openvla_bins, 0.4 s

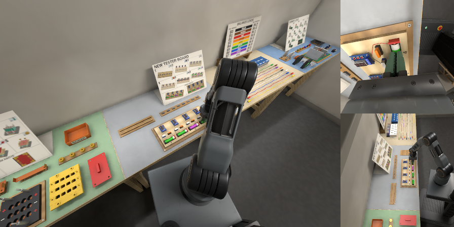R 233 35 850, 0 60 80, 51 68 -52, 4. Base. Head -19 53. Camera 746, 0 -61 -80

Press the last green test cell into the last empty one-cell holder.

128 126 126 128 128 128 24 128 128 128 128 128
